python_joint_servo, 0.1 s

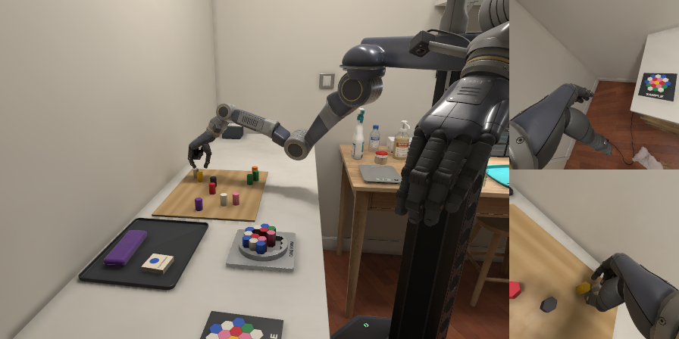R joints 81 49 -21 59 30 -71 -23, 347 -731 78, 0 0 -100, 77 -63 0, 16, tips 15 25 124, 16 69 125, 6 43 74, -10 40 66, -22 39 60. L joints 44 87 -52 89 62 -98 33, 559 239 353, 0 0 -100, -100 0 0, 96, tips 15 12 123, 21 -106 124, 4 -106 125, -13 -107 122, -28 -104 102. Torso joints 602. Base. Camera 957 401 522, -58 -74 -34, -79 62 -1
right.servo_j([1.406, 0.847, -0.371, 1.034, 0.530, -1.232, -0.401])
right.gripper.move(0.016)
right.move_thumb(0.015, 0.025, 0.124)
right.move_index(0.016, 0.069, 0.125)
right.move_middle(0.006, 0.043, 0.074)
right.move_ring(-0.010, 0.040, 0.066)
right.move_little(-0.022, 0.039, 0.060)
left.servo_j([0.774, 1.527, -0.912, 1.559, 1.081, -1.710, 0.575])
left.gripper.move(0.096)
left.move_thumb(0.015, 0.012, 0.123)
left.move_index(0.021, -0.106, 0.124)
left.move_middle(0.004, -0.106, 0.125)
left.move_ring(-0.013, -0.107, 0.122)
left.move_little(-0.028, -0.104, 0.102)
torso.move(0.602)
base.move(0.000, 0.000, 0.000)

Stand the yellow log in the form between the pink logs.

right.servo_j([1.402, 0.842, -0.371, 1.022, 0.522, -1.215, -0.395])
right.gripper.move(0.018)
right.move_thumb(0.015, 0.023, 0.124)
right.move_index(0.016, 0.071, 0.125)
right.move_middle(0.007, 0.043, 0.074)
right.move_little(-0.021, 0.039, 0.060)
